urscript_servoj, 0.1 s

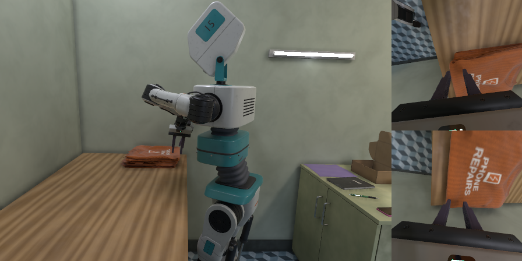R joints 98 68 -115 107 -110 55 -74, 520 -357 104, 40 1 -92, 79 51 35, 38. L joints 98 -15 -112 81 -96 58 42, 414 -190 102, 25 -20 -95, 84 53 11, 38. Torso joints 397. Base. Camera -357 1061 518, 45 -87 -19, -89 -46 3
servoj([1.7113, 1.1915, -2.0038, 1.8714, -1.9122, 0.9543, -1.2938]) # right
rq_move(180) # right
servoj([1.7151, -0.2685, -1.9500, 1.4178, -1.6671, 1.0166, 0.7373]) # left
rq_move(179) # left
set_torso([0.397])
set_base([0.000, 0.000, 0.0000])

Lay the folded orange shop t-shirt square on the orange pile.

servoj([1.7589, 1.1897, -1.9864, 1.8870, -1.8707, 1.0092, -1.3037]) # right
servoj([1.7559, -0.2418, -1.9143, 1.4466, -1.6347, 1.0458, 0.7217]) # left
set_base([0.000, 0.000, -0.0001])
